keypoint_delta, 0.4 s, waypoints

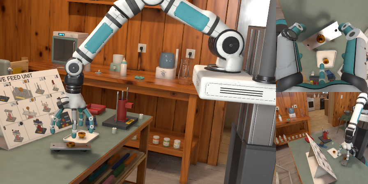R -230 470 1350, -1 100 0, -29 0 96, 139, tips 0 -76 147, 74 -24 147, 46 63 147, -46 63 147, -74 -24 147. Camera 565, 2 22 98, 100 -8 0

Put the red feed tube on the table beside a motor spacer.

R487415545524499539477499460t500509500i484506500m491486500r511486500l516505500
